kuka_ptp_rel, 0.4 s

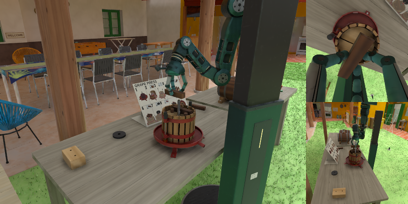R joints -68 1 138 23 -108 152, 154 272 305, 3 -7 -100, 32 -94 8, 32, tips 0 -30 153, 19 11 152, -19 11 152. Torso joints 836. Base. Camera -746 808 619, 86 -39 -34, -42 -91 -1

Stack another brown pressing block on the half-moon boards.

PTP_REL {A1 -2.19, A2 -5.52, A3 -8.74, A4 -1.27, A5 13.09, A6 -4.98}
GRIP(17.4)
